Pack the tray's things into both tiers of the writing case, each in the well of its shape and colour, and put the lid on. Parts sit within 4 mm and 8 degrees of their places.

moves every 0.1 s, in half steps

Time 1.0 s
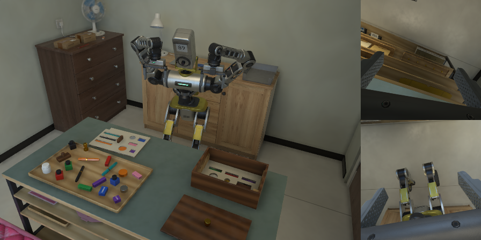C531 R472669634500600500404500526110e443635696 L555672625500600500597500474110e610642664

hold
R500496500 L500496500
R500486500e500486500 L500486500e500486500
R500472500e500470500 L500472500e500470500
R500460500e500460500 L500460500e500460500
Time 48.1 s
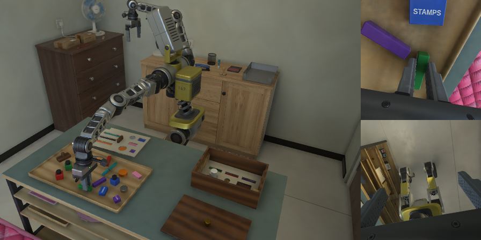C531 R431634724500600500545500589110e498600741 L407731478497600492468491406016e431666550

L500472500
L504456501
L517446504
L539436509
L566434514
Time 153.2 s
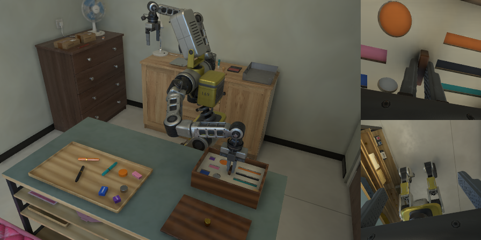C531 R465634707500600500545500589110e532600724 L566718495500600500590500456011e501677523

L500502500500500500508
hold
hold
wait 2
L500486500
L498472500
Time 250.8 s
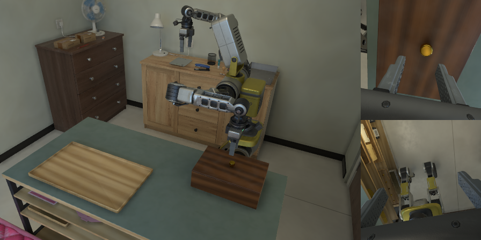C531 R517634678500600500542500591110e583600697 L566690499499600500456500410048e502638530

L493444573e482498533
L495468567e483500528
L496484549
L497494527
hold
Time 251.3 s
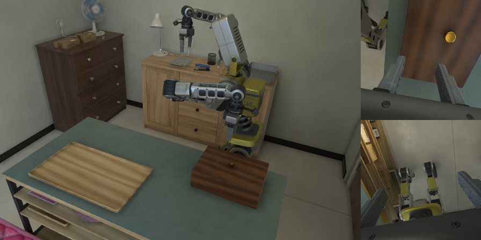C531 R517634678500600500542500591110e583600697 L565683512499600500456499410048e498637537

hold
L500500500
hold
hold
hold
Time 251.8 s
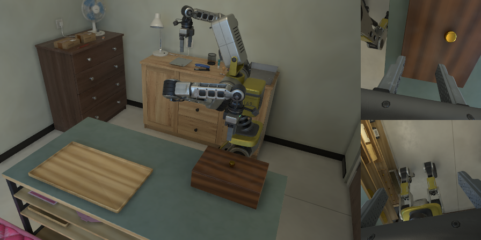C531 R517634678500600500542500591110e583600697 L565683512499600500456500410048e498637537

hold
hold
hold
hold
hold
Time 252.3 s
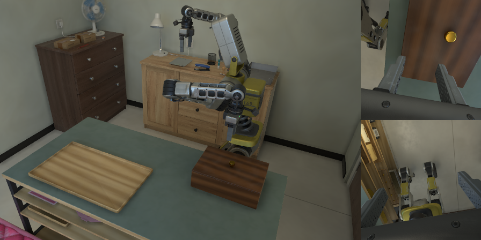C531 R517634678500600500542500591110e583600697 L565683512499600500456500410048e498637537

done
